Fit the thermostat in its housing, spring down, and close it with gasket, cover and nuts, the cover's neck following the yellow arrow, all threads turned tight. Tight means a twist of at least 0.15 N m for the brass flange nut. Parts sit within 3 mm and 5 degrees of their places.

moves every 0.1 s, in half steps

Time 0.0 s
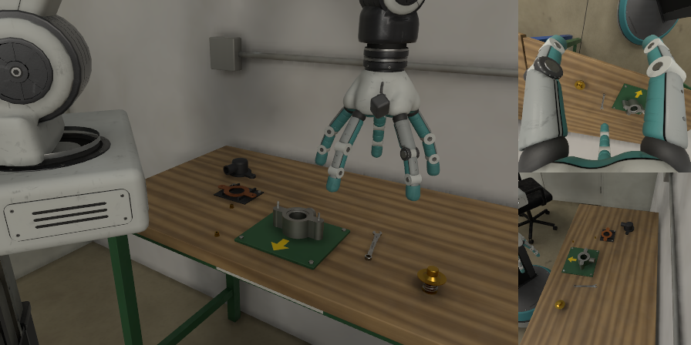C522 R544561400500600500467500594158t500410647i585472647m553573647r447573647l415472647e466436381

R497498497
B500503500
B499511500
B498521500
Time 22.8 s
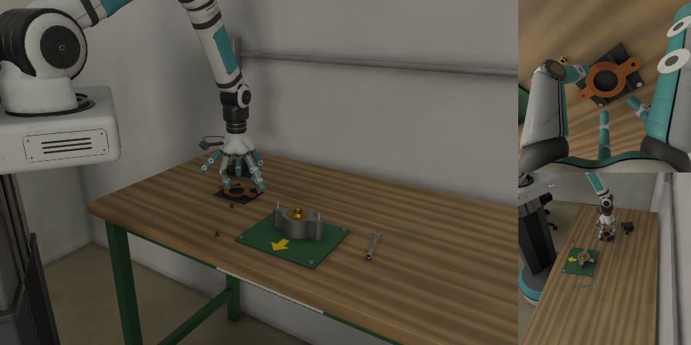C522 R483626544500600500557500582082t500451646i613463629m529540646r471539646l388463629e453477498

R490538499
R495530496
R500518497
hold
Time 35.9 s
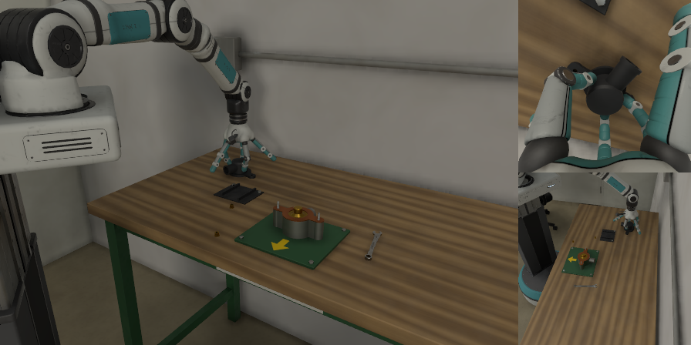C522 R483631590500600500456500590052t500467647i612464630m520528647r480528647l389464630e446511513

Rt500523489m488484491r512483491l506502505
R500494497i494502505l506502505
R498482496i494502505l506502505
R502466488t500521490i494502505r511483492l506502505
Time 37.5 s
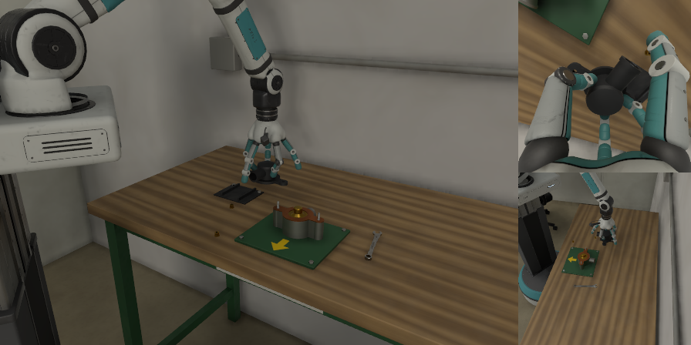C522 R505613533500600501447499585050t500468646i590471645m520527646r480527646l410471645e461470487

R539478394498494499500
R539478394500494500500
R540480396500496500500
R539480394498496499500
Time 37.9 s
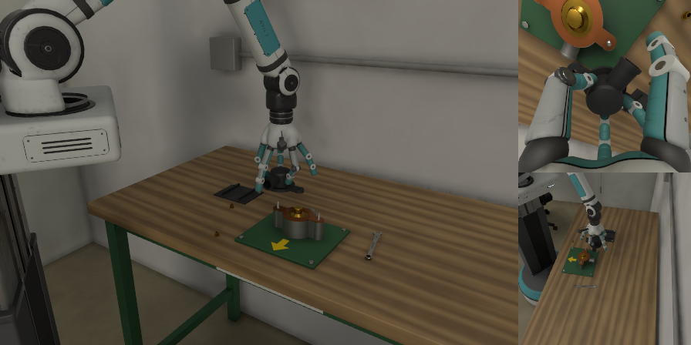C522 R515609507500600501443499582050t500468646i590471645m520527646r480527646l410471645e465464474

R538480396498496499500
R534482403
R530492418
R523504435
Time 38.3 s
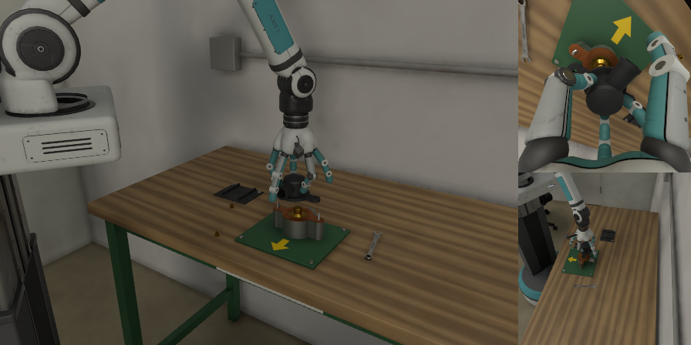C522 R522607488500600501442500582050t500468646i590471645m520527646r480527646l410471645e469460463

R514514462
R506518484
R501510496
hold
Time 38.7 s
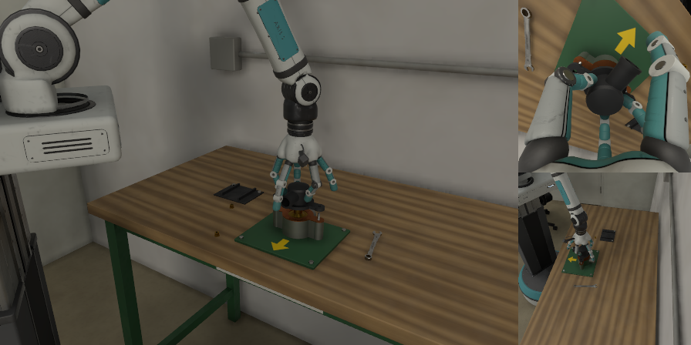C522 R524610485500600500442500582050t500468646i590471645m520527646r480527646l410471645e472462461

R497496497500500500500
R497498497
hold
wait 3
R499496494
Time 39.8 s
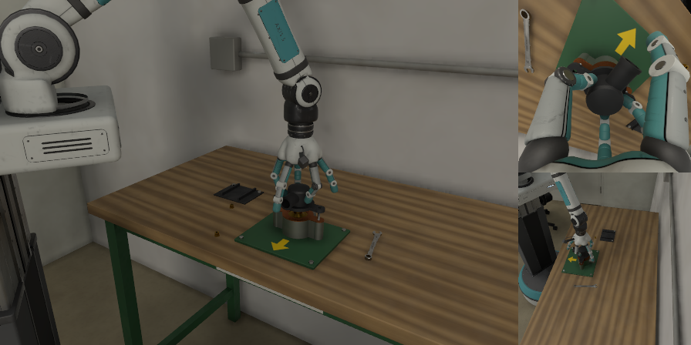C522 R524611485500600500443500582050t500468646i590471645m520527646r480527646l410471645e472463462

R498508499
R498508499
R497508497
R498508496
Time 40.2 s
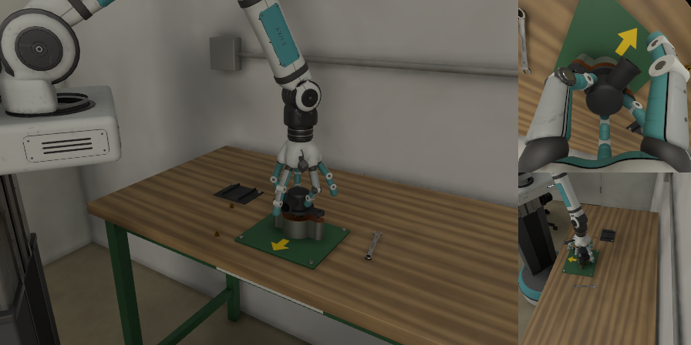C522 R524613485500600500443500582050t500468646i590471645m520527646r480527646l410471645e473465462

R500506497
R500506497
R498508499
R498508499
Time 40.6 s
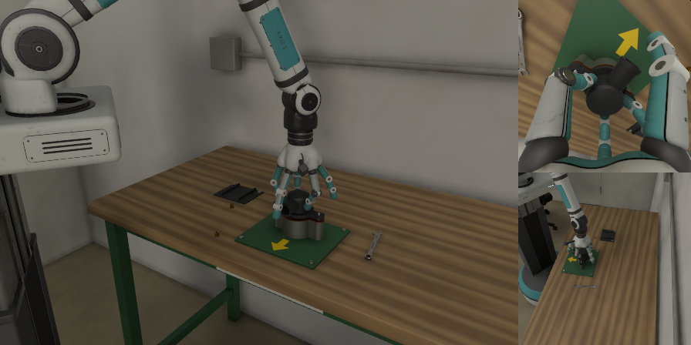C522 R524615485500600500443500582050t500468646i590471645m520527646r480527646l410471645e474466463

R500506497
R500504497
hold
R498500499
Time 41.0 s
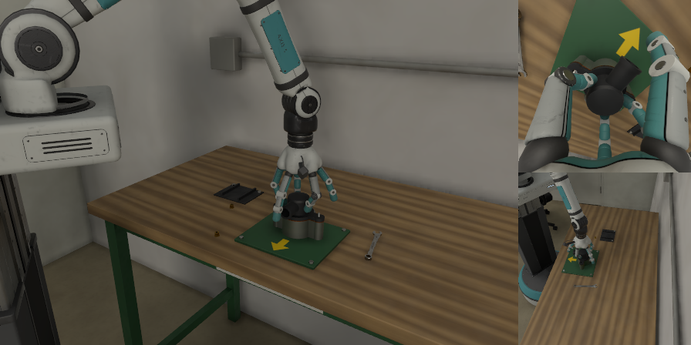C522 R524617485500600500443500582050t500468646i590471645m520527646r480527646l410471645e475467463

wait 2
R498500496t500517493i499500500m491488494r508487494
Rt500509498i503499499m495492498r505492498l497499498
Rt500486505i511496494m507510504r491511505l489496494
Rt500460505i516495491m522530505r476533504l481494488
Rt500448500i516494488m528538502r473537502l484495489
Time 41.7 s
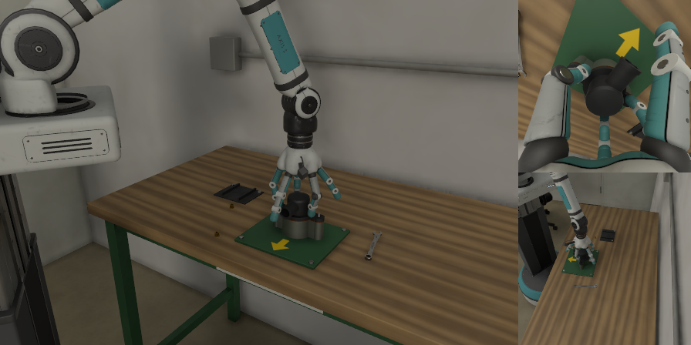C522 R524617485500600500443500582077t500453651i599468640m527537650r472538651l400468640e475467463

Rt500459496i512496491m523531498r479529498l489496491
Rt500478495i509497493m514519495r487519495l493497494
Rm508511496r492511496
hold
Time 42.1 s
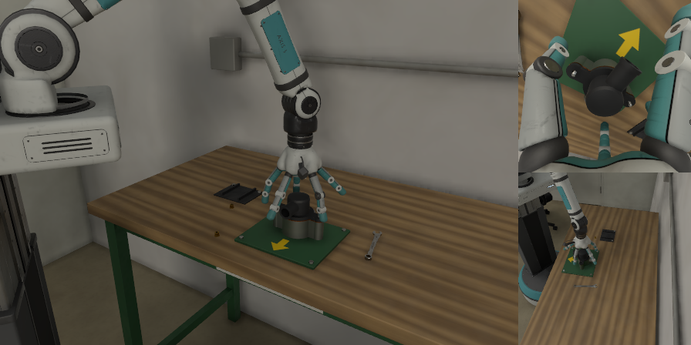C522 R524617485500600500443500582158t500411647i612463630m550569648r449570648l388463630e475467463

Rt500498499
hold
R498494499t500507500m498498500r502498500
R498486499t500511500m496495500r504495500
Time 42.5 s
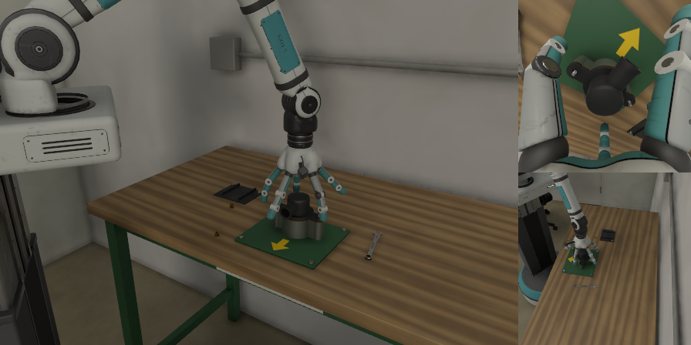C522 R524616485500600500443500582158t500414647i612464630m551571647r448571647l387463629e475467463

R493476496500502500500t500512500m495493500r505493500
R480470496500508500500t500509500m494492500r506492500
R463470498500516500500t500507500m494491500r506492500
R447476498500524500500t500505500m494491500r506491500
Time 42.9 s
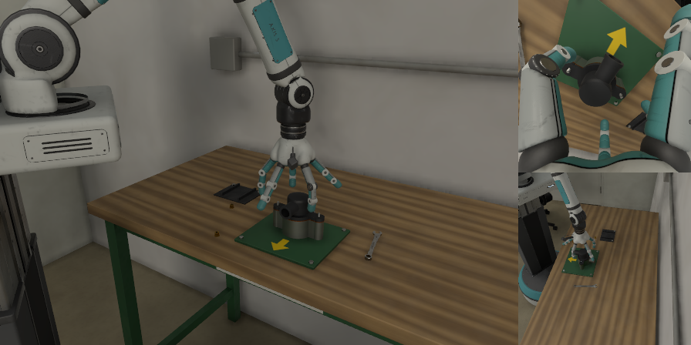C522 R520611485500600500448500585136t500426647i612464630m545562647r455562647l387463629e471462462

R440482497500530500500t500504500m494491500r506491500
R443488497500532500500t500505500m494491500r506491500
R446494496502532501500t500506500m493491500r506491500
R449496496502532501500t500507500m493491500r507491500
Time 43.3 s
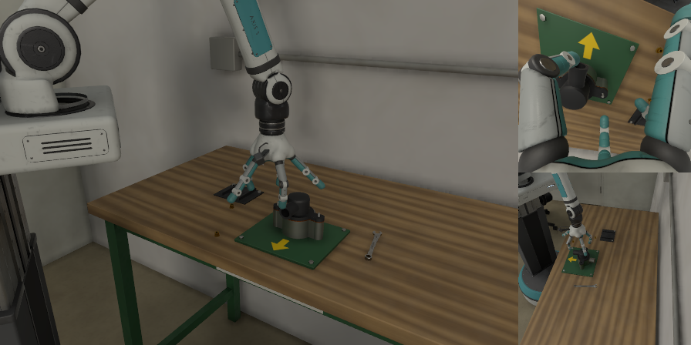C522 R508609485500600500469500595114t500432647i612464630m537551647r462551647l387463629e465456462

R451496496500532500500t500507500m493491500r507491500
R451498496500530500500t500508500m493491500r507491500
R453498497500530500500t500508500m493491500r507491500
R453500497500532503500t500508500m493491497r507491498
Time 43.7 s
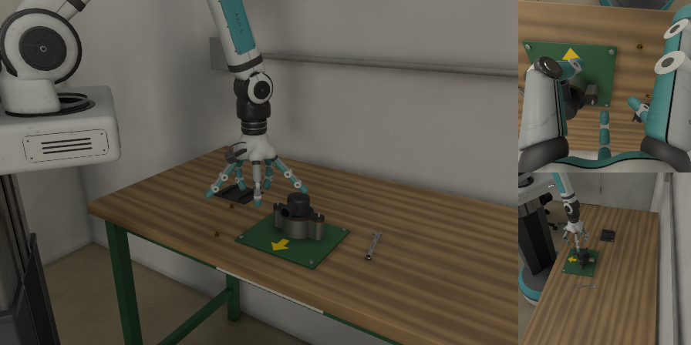C522 R496609484501600500495500600087t500443647i612464630m528539647r471540647l387463629e461453463

R453502497502532501500t500508500m493490493r507491494
R454504496500532500500t500509500m493490490r507491490
R456506497500532500500t500510499m494491489r506491488
R456512497500530500500t500511495m498496494r506492491
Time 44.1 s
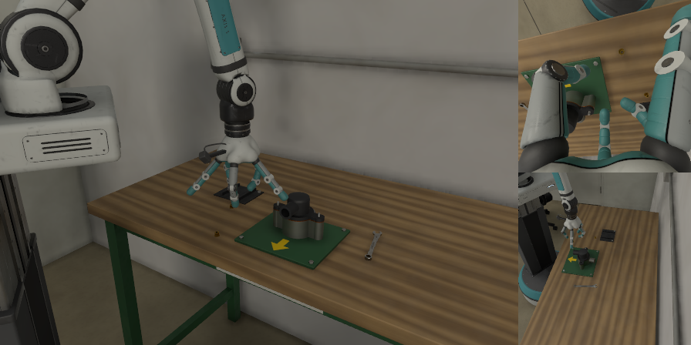C522 R487610484500600500520500598059t500454646i612464630m519527635r480528635l387463629e458451465

R454516496500530500500t500511491m498497496r502496495
R454522496502532501500t500511488m498497498r502497498
R457530498502532501500t500511490
R463542498500532500500t500507498m499499499r502497499
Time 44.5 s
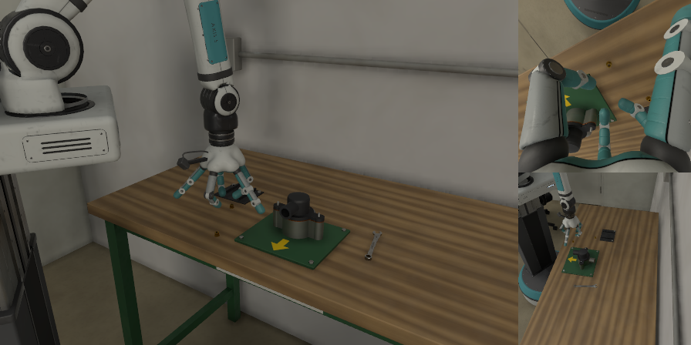C522 R478616484500600500542500591044t500469634i612464630m518524633r482524632l387463629e458454469

R469550497500530500500t500497503m499499500r501500500
R478552498500524500500t500498500
R488550498500518500500t500502497r500500501
R494544498t500505496i500500499m497497498r502497499
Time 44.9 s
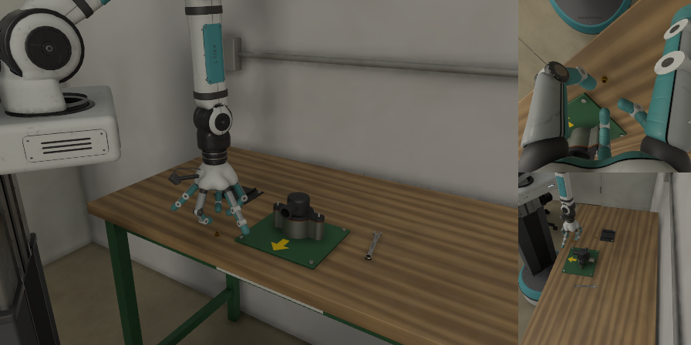C522 R474628484500600500557501582043t500469634i612464630m517523633r483523633l387463629e463463476

R497534497501502498500t500500499i501500499m500500499r499500500
R500524497t500501499m500501500
R498514496t500501500i504499496r499501501
R498504496500500500500m501501501
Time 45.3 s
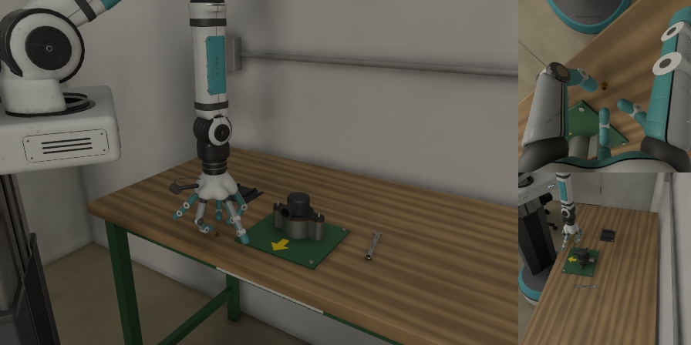C522 R474632484500600500557500582042t500471633i610464632m516523632r483523633l387463629e466468478

R498500499
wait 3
Rt500503500i502499498m498498500r502497500
R497502497t500505500m497496500r503496500
R494508498t500505500m497496500r503496500
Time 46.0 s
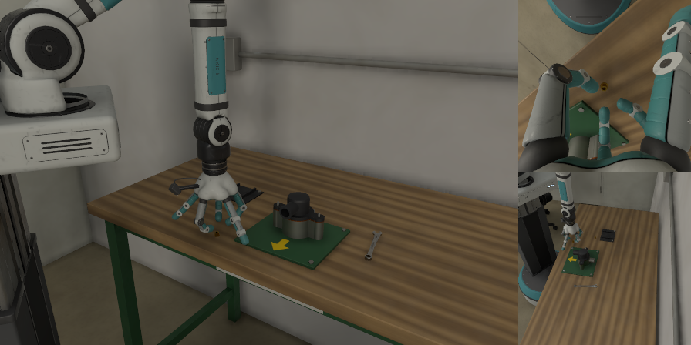C522 R473633484500600500557500582037t500474633i611464631m516522633r484521633l387463629e467468478

R495510496t500505500m497496500r503496500
R498508499t500504500m497496500r503496500
R500508497t500502498m499498498r502498498
R500508497t500499500m500499500r501499500
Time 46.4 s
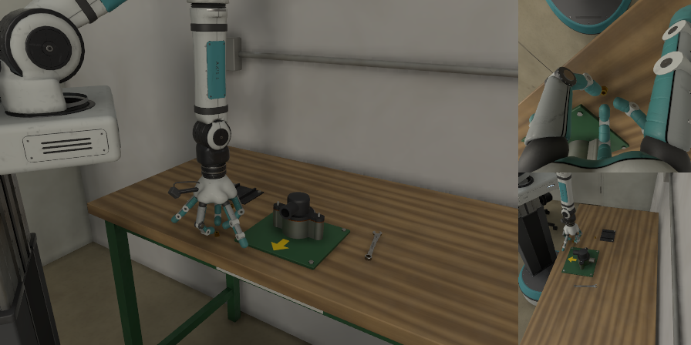C522 R473635484500600500557500582026t500479632i611464631m513518633r488517633l387463629e468471479

R500508497t500501499m499499499r501499499
R498508499t500506497i500501500m496495497r504495497l502501502
R497508497t500511493i497501503m494491494r506491493l505502504
R497508497t500500502i502499498m500500501r500501501l499500499
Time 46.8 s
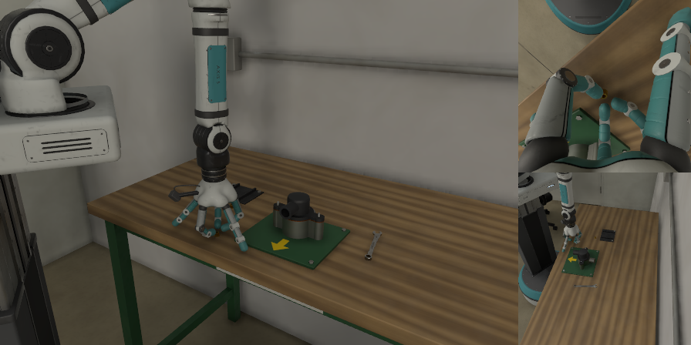C522 R473637484500600500557500582016t500484629i609465633m510513630r491513630l390464631e469473480

R500508497t500496504
R500508497
R500506497l499500499
R498506499i501500499
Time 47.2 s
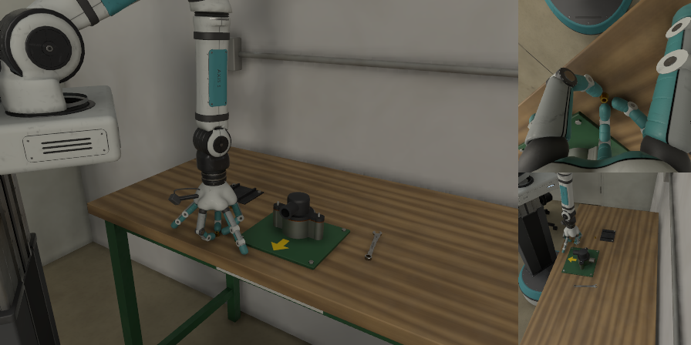C522 R473639484500600500557500582023t500481633i612463630m511516632r489516632l387463629e469475481

R498504499r499500500
R500498497
Rt500499501
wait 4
R498498499t500502500m499499500r501499500
R498500499t500505500m497496500r503496500
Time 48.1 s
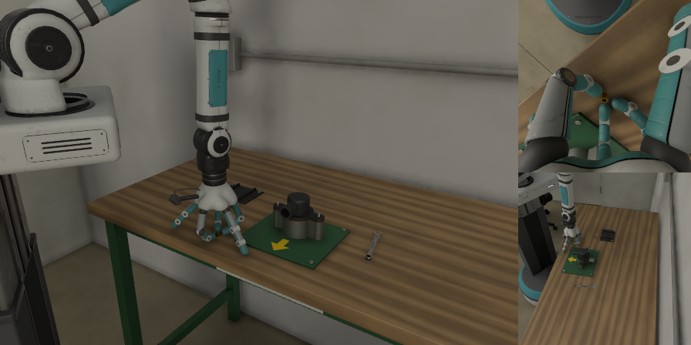C522 R473639484500600500557500582023t500481632i613463629m511516632r488516632l388464629e470475481

hold
Rt500504500m497496500r503496500
Rt500504500m497496500r503496500
Rt500504500m498496500
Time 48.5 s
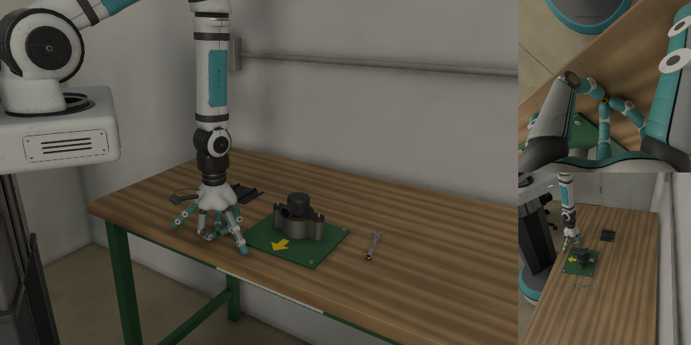C522 R473639484500600500557500582011t500487632i613463629m508511632r492511632l388464629e470475481

Rt500504500m498496500r503496500
Rt500500501m500500501r500501500
R498502499t500501498i499500501m499499498r501499498l501500501
Rt500503497i494502505m498498497r502498497l506502505
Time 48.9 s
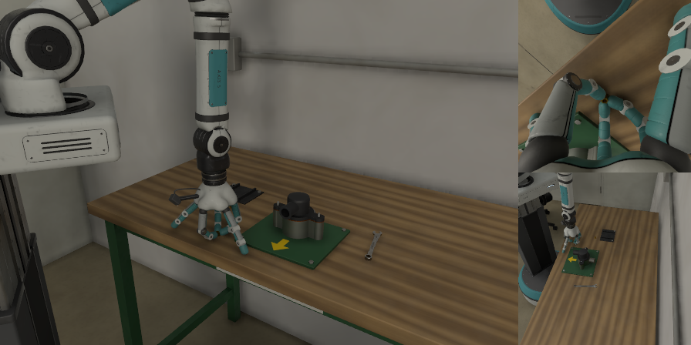C522 R473639484500600500557500582008t500488633i613463629m507510633r493510633l388464629e469475481

hold
Ri494502505m498498499r502498499l506502505
Ri494502505l506502505
hold
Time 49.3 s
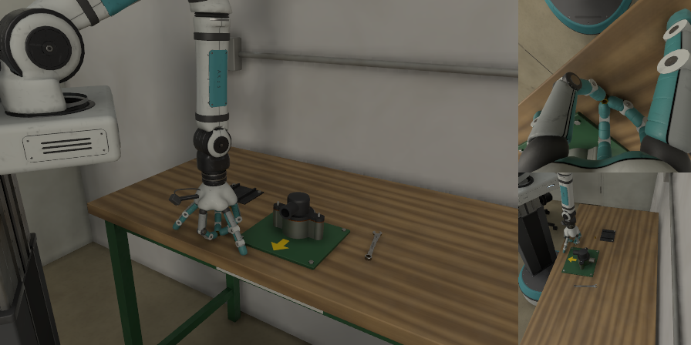C522 R473639484500600500557500582008t500488632i608465633m507510632r493510632l392465633e469475481

R500500497i494502505l506502505
R500498497
R500492497
R498486499i494502505l506502505
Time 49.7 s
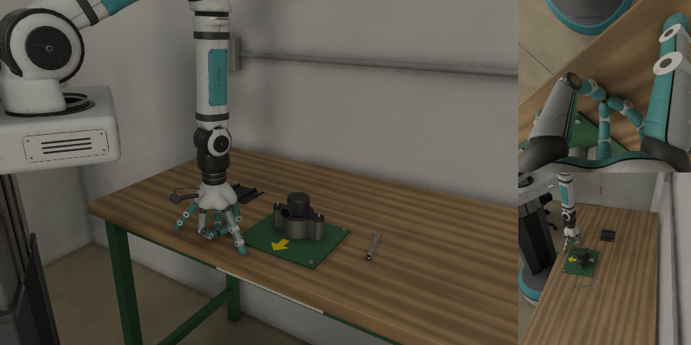C522 R473638484500600500557500582008t500488632i605466636m507510632r493510632l395466636e469474481

R498474499501498498500i495502504l506502504
R500460497500494500500
R500444497500488500500t500502499i500500499r502497498l501500500
R504432498500482500500i501499499m498497498l502501501
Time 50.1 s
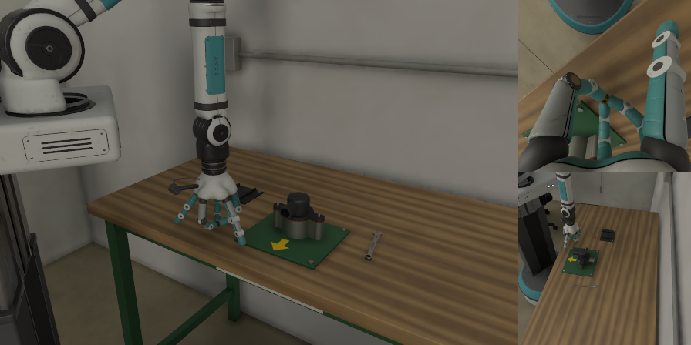C522 R473631484500600500553500585008t500488632i600468640m507510632r493510632l401468640e465466478

R511420499500476500500i501499499l504501502
R523416504500470500500i496501502m498498498r502498498
R540422508500466500500t500503498i497501502l504501502
R555434512500466500500i497501502
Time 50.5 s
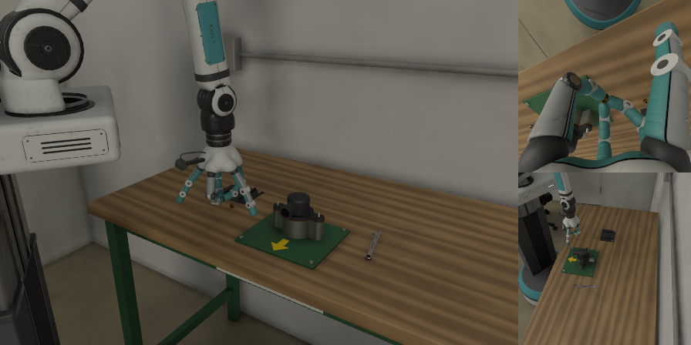C522 R478614485500600500534500594008t500488632i598468640m507510632r493510632l405469642e457453469

R569454514500466500500i497501502
R580474517500464500500
R588490519500464500500
R593504520500466500500
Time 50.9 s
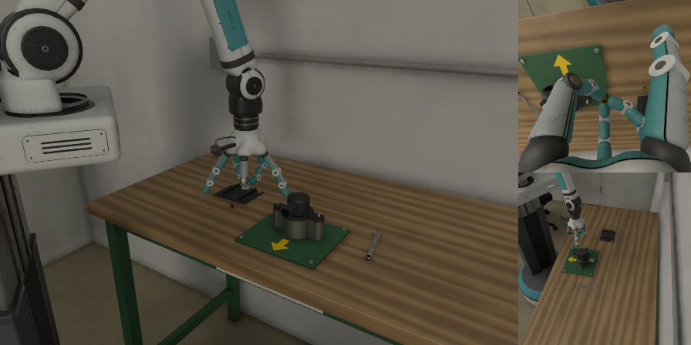C522 R493607489500600500511500599008t500488632i596469642m507510632r493510632l406469643e458452465

R585520516500472500500
R571530515500478500500
R545536509500486497500
R523538504500494497500
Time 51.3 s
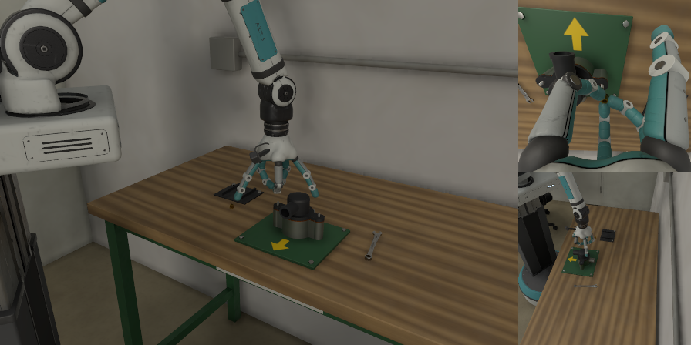C522 R511613493500600500490500600008t500488632i596469642m507510632r493510632l406469643e468461467

R507532501
R501520498
R497508497
hold
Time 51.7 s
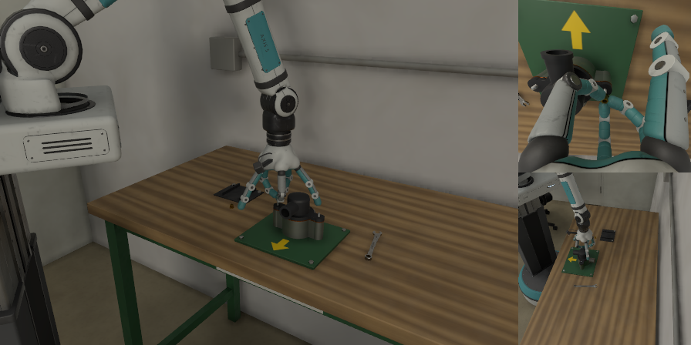C522 R512618493500600500490500600008t500488632i596469642m507510632r493510632l406469643e470465469

hold
R500498497
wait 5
R500500497
R500504497
